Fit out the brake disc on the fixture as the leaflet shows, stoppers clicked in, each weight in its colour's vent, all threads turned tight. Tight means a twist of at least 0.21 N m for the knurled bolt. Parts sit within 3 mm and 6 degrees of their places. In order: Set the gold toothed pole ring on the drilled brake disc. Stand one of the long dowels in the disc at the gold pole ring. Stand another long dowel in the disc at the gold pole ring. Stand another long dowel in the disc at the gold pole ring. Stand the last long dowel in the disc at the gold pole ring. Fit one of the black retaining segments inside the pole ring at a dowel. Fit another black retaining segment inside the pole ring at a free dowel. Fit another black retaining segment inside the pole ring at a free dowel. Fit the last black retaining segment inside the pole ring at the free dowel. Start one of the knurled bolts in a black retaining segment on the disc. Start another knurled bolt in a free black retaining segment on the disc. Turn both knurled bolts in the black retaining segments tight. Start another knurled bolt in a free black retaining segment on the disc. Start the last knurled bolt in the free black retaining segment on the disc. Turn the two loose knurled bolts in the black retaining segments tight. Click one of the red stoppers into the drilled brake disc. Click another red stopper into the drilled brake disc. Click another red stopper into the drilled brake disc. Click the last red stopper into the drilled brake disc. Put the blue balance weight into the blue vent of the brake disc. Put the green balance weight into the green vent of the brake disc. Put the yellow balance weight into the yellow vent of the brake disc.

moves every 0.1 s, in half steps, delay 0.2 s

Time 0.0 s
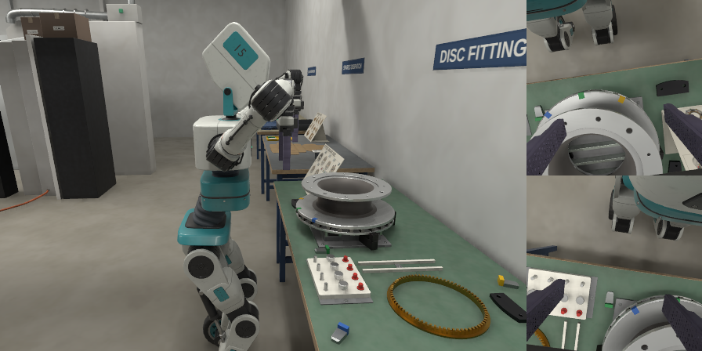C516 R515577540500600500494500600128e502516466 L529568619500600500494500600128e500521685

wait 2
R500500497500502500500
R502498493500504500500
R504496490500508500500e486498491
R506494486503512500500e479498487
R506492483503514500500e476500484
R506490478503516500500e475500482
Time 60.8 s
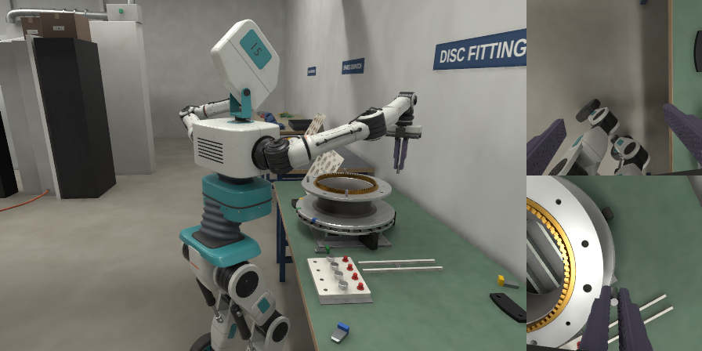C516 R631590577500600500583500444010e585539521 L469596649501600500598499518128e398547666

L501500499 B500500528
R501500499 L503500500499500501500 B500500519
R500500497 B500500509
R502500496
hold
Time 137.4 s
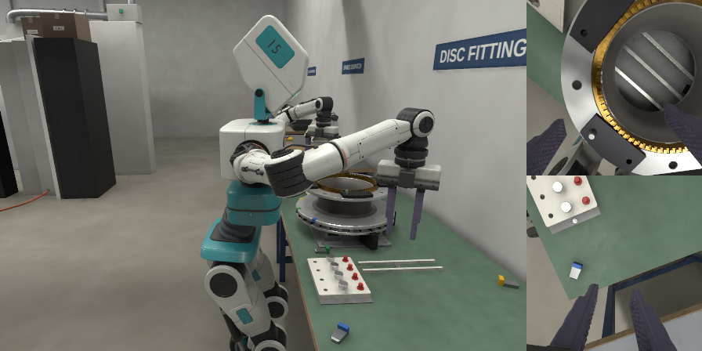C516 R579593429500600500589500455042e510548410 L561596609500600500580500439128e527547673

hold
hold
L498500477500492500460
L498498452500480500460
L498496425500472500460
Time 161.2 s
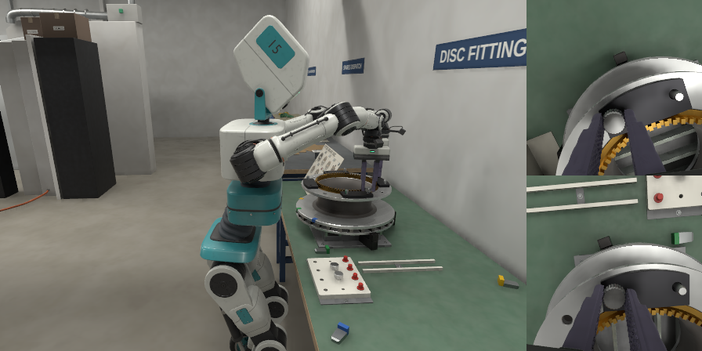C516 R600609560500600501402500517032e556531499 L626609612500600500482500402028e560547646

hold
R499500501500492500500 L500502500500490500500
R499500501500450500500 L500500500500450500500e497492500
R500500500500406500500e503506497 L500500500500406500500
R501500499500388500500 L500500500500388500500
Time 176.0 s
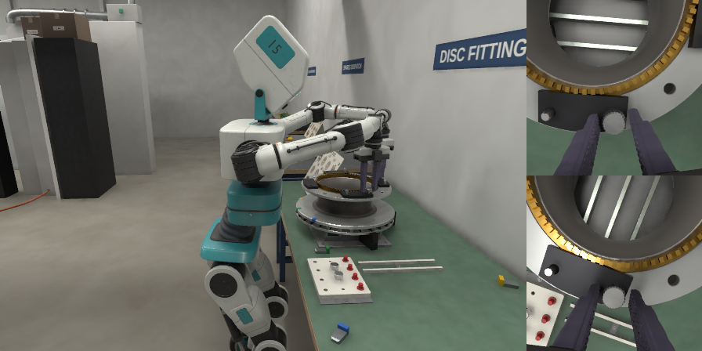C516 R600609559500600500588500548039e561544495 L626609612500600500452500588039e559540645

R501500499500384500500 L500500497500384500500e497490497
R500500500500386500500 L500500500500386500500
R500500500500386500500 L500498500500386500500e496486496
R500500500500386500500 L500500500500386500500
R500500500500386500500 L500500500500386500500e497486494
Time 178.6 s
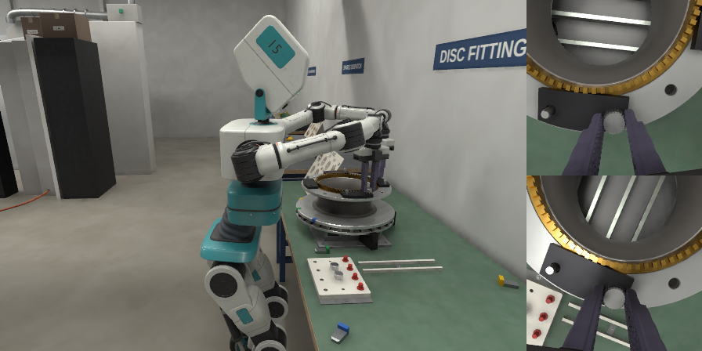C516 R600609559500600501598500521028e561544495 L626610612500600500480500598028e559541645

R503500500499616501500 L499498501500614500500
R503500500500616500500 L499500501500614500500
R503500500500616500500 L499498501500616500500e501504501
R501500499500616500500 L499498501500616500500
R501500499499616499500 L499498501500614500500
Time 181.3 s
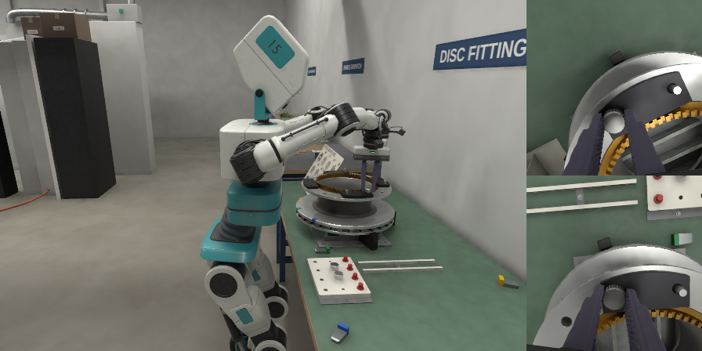C516 R600609559500600500401500517028e556532499 L626609612500600500472500404027e560547646

hold
hold
hold
R499496501 L500496500
R500474500 L500476500
R499450493500494500500 L496454493500498500500
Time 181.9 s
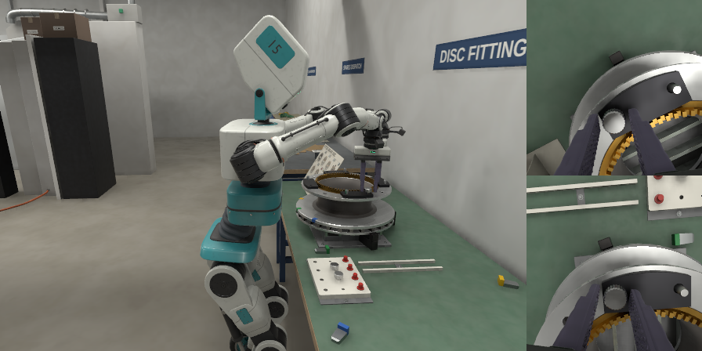C516 R600609559500600500402500517039e556532499 L626609612500600500471500404038e559547646

R499440465500472500500 L480450461500490500500e499472490
R499440432500448500503 L464458427500482500503e500468486
R497448407500434500500 L453468407500476500500
R493458394500426500500 L446478397500472500500
R489468387500424500500 L443484394500470503500
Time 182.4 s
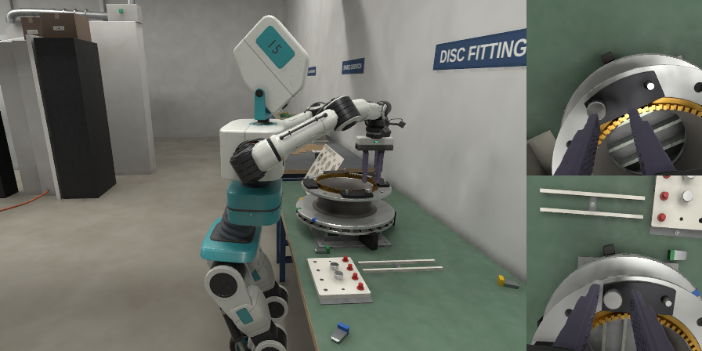C516 R600597552500600500400500496039e555526492 L622599603500600500478500402038e559541644

R484478382500424503500 L443486394500470503500e514476459
R483486378500424503500 L442492392499470501500e512474458
R482492379499424501500 L442496392500468500500e515478449
R480500381499424501500 L442502395500468500500e517482442
R479506382499422501500 L440510397499466501500e517484437
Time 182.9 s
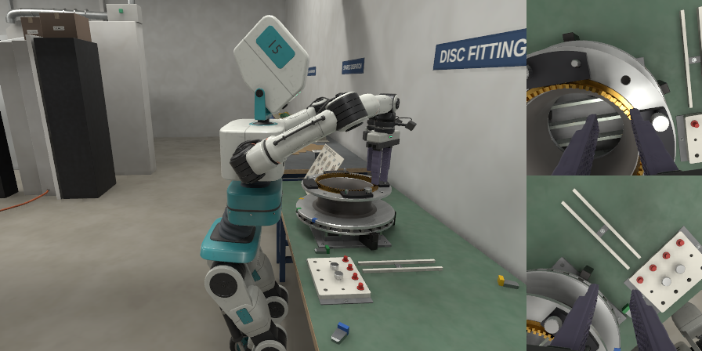C516 R597589520500600501428501430042e550523460 L606595574500600500506500400041e563535635

R476510385500422500500 L439520398499464501500e514488437
R472512386500424500500 L437530399499464501500e513490432
R466512392499428501500 L439544407497464500500
R464512402499436501500 L441558415497462500500
R469510427499452501500 L442572425499462501500
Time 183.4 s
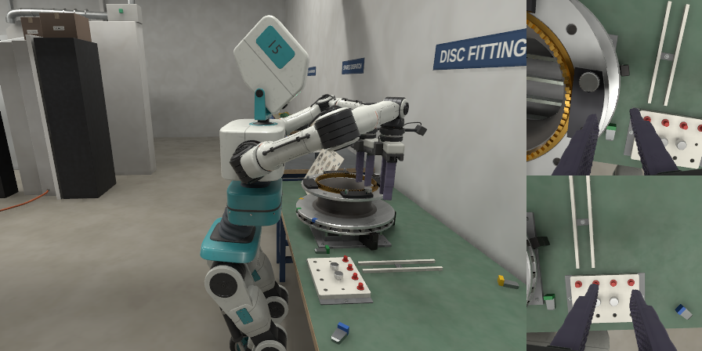C516 R589590484500600501501501400042e534533429 L588600542500600501542501409041e568531613

R479508451499468501500 L445582431499462501500e510520432
R489504477499484501500 L449588438500462500500e506520434
R497500494 L452592441499460499500e504528432
L453594442497460500500e502536429
L453594442499460501500e497540428
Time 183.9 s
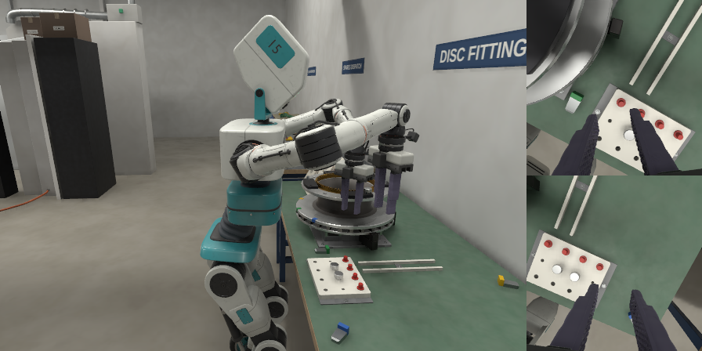C516 R583593469500600501534501406042e527537421 L572622523500600501572501430041e570537593

R500500500 L456588442500460500500
L460578444499462499500
L470558457497470500500
L481536471497480500500
L492518486499490499500
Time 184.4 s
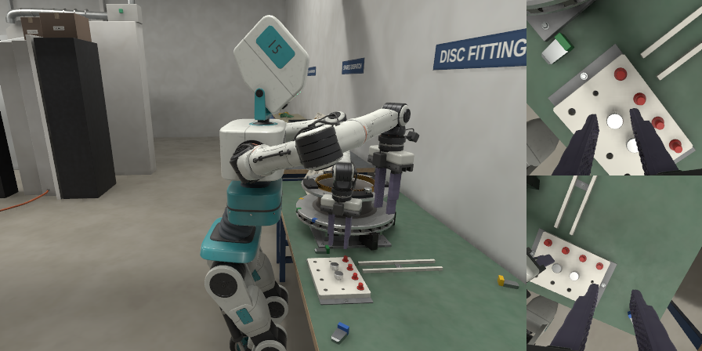C516 R583593469500600500534500406042e527537421 L560647507500600501592500461041e568549574

hold
hold
hold
L501522501
L501544501e506544500
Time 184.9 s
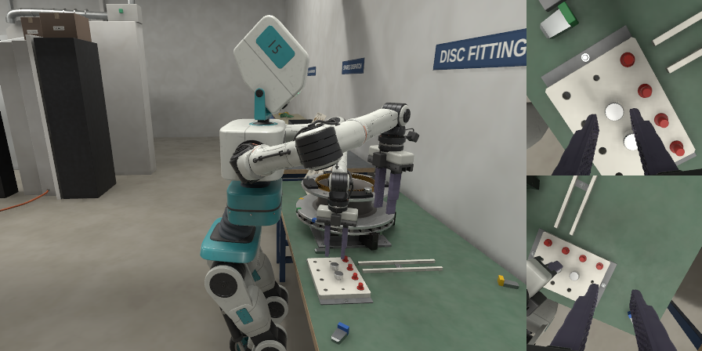C516 R583592469500600500534500406042e527537421 L558650504500600500595500468041e567550571

L500548500e506552500
L500540500e503542500
L500524500
hold
hold
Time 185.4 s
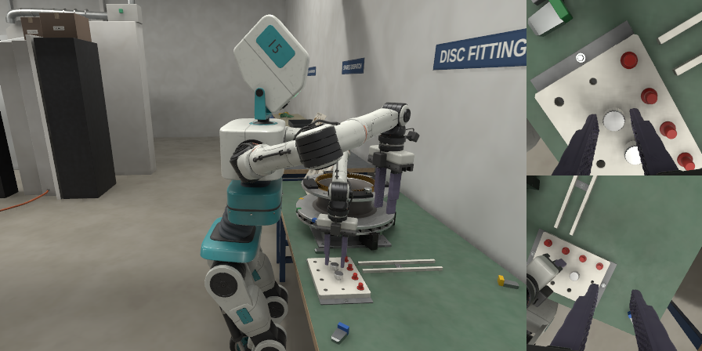C516 R583593469500600500534500406042e527537421 L558660504500600500595500467041e568561571

L499500501500500500472
hold
hold
hold
hold
hold
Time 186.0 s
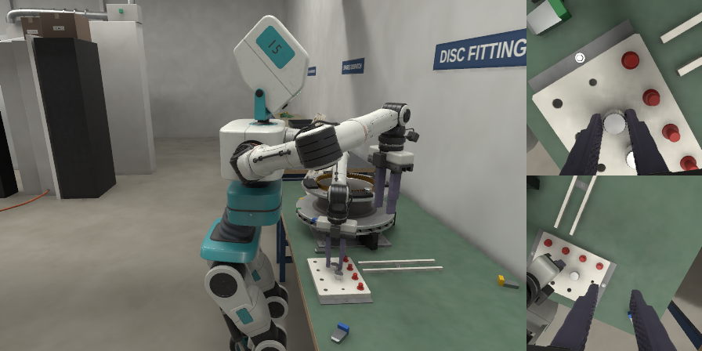C516 R583592469500600500534500406042e527537421 L558661504500600500595500467028e568561571

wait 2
L500474500
L501448501500496500500
L508428512500482500500
R499502501500498500500 L512418524501464501500
R494514506500486500500 L519414537501444501500e507438548
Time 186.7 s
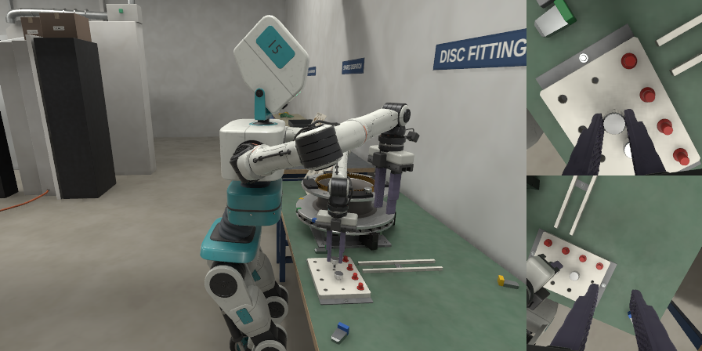C516 R583593469500600500534500406042e527537421 L559653505500600500596500471028e569557573

R488528511500470500500 L524416549500430500500e504434557
R481544515500452500500 L524416554501426501500e501438562
R475556521500438500500 L525418559501424501500e496440562
R473564523501430499500 L525418559501424501500e491442566
R472566526501428499500 L525418561501424501500e487446568
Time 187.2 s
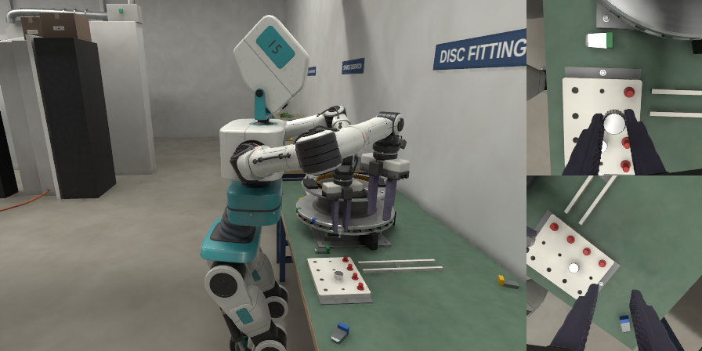C516 R579602472500600500565500424042e527541419 L565627519501600499593500537028e570537591

R472566526500428500500 L528420564501424501500e480446569
R471566525501428501500 L528424567501424501500e474450569
R471568525501428501500 L528428570501424501500e471456569
R473568523500428500500 L528430573500424500500e469460569
R471566525500426500500 L529438577501424501500e464464567
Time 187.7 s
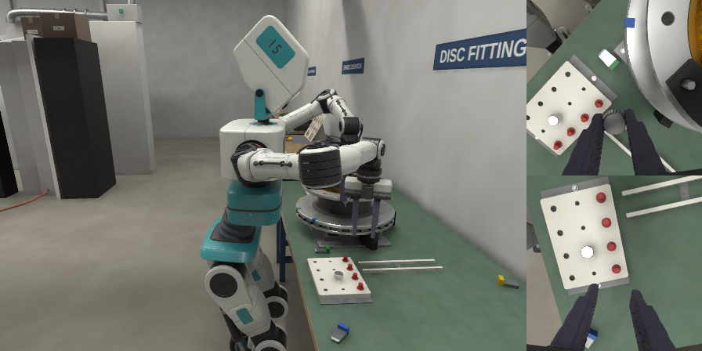C516 R572619479500600500597500477042e528547418 L572607535500600499550500587028e566525607

R471566525500426500500 L529446580501424501500
R473566523503428500500e514522509 L532454583503424500500
R474564525503430500500 L533464587503424500500
R473562523500432500500 L533476590500424500500
R475556521500438500500 L535486594500424500500e463496560
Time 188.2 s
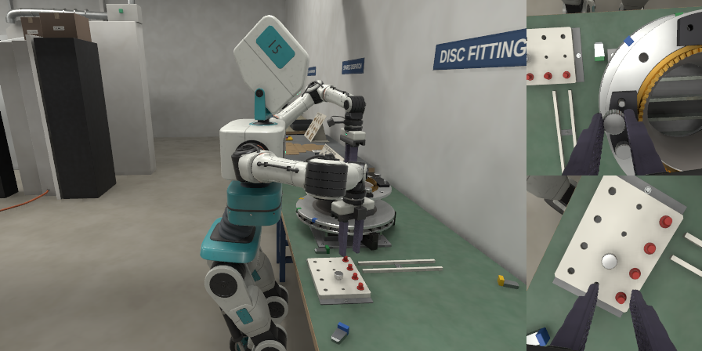C516 R564638485500600500589500546042e531554419 L580591557500600500478500597028e556517626

R483542517501454499500 L533496598501424499500e462498556
R488526511501470499500 L532500600503424500500e465506556
R493514504500484500500 L530502604503424500500e469518557
L530502604501424499500e473530559
L525498598500428500500e476538556
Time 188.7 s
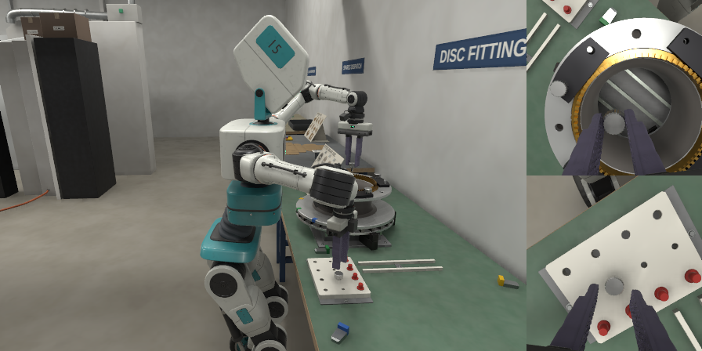C516 R559650490500600500559500580042e535559422 L589589585500600499417500556028e545517643

L519492590501436501500e479536545
L514492570503450500500
L510494546503468500500
L504494521501484499500
hold
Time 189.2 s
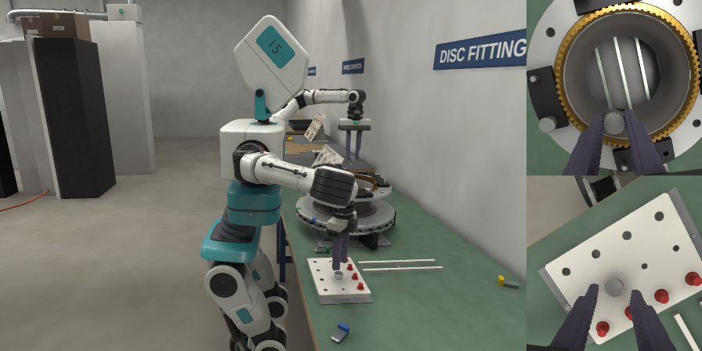C516 R559650490500600500559500581042e535560422 L595588609500600499400500500028e539525657

hold
L501500499
R500502500
R501514501
R500528500
